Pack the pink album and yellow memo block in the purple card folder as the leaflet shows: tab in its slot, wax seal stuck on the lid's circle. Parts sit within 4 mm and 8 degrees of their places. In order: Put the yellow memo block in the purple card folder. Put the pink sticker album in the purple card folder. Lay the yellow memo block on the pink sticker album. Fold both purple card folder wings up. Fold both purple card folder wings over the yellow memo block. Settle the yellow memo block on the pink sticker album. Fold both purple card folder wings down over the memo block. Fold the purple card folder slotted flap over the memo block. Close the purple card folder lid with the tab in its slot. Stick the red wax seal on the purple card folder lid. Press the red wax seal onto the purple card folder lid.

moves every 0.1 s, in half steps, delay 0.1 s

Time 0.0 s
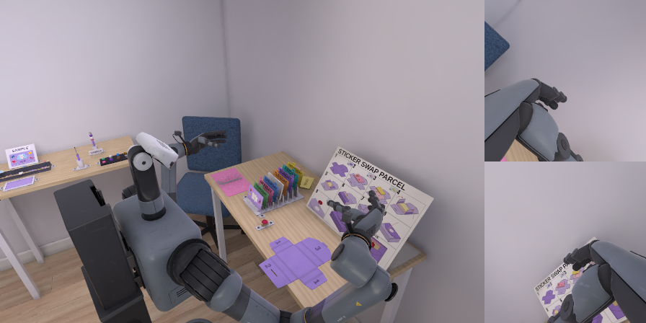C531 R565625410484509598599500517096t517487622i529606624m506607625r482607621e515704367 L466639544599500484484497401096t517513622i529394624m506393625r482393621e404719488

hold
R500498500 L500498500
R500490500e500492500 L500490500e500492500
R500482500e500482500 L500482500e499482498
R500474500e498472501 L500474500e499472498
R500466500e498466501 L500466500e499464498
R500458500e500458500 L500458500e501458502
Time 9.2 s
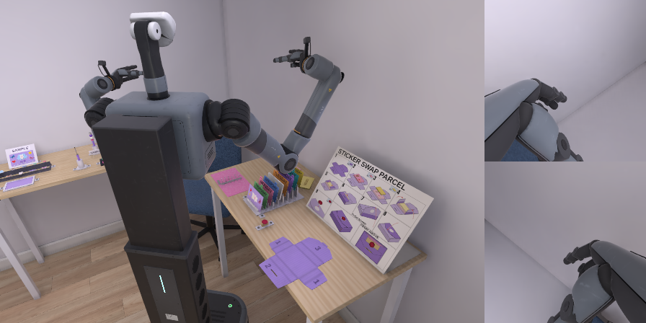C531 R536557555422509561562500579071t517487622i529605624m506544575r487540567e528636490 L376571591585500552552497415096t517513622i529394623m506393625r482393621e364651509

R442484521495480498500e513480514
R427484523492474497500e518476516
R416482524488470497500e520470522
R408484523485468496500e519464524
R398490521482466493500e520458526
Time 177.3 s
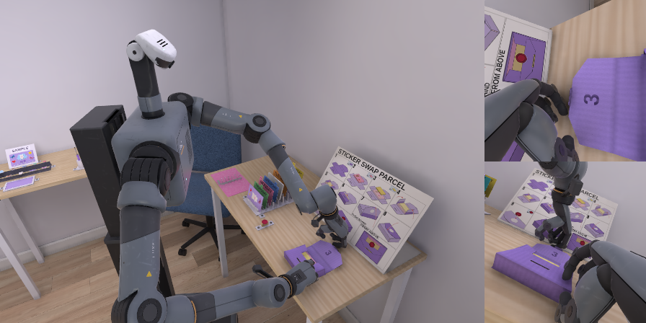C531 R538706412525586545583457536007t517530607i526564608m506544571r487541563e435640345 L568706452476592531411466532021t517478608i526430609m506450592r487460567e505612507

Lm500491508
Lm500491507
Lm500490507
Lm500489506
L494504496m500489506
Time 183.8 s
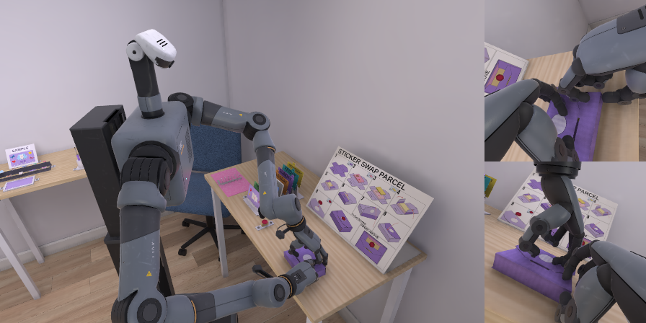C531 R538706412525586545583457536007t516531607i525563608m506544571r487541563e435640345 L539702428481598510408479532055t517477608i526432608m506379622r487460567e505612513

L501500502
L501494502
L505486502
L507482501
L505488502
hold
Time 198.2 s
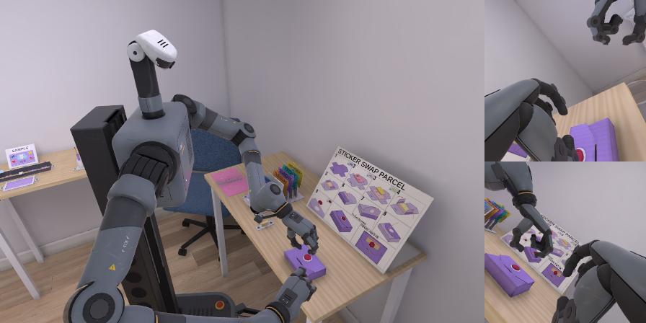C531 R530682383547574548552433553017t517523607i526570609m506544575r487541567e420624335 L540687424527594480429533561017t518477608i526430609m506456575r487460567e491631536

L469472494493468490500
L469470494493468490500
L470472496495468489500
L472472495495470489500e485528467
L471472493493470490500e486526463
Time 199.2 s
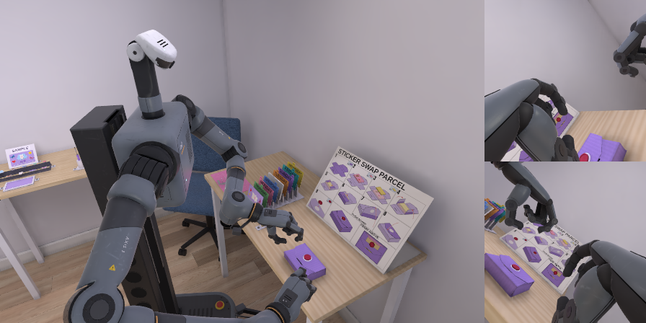C531 R530682382547574548552433553017t517523607i526570609m506544575r487541567e420624335 L528674423549587489416550520017t518477608i526430609m506456575r487460567e481646524

hold
hold
L500500500500498500500
hold
hold
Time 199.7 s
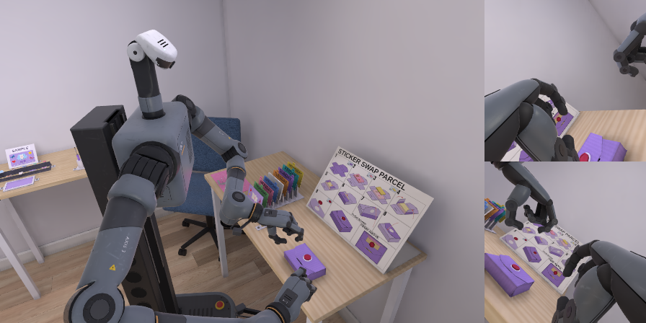C531 R530682382547574548552433553017t517523607i526570609m506544575r487541567e420624335 L528674423549587489415550519017t518477608i526430609m506456575r487460567e481647524

hold
hold
hold
hold
hold
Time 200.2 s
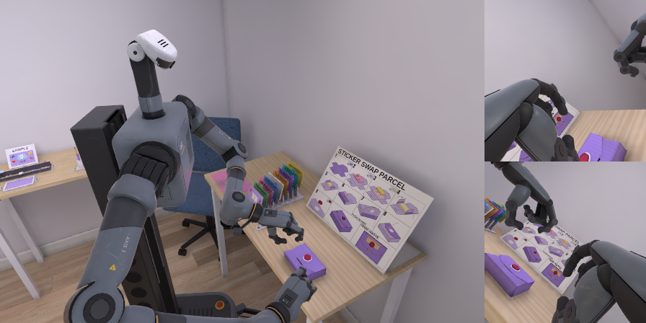C531 R530682382547574548552433553017t517523607i526570609m506544575r487541567e420624335 L528674423549587489415550519017t518477608i526430609m506456575r487460567e481647524

hold
hold
hold
hold
hold
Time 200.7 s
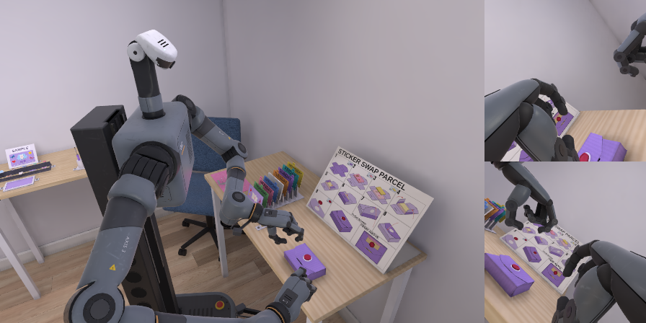C531 R530682382547574548552433553017t517523607i526570609m506544575r487541567e420624335 L528674423549587489415550519017t518477608i526430609m506456575r487460567e481647524

done
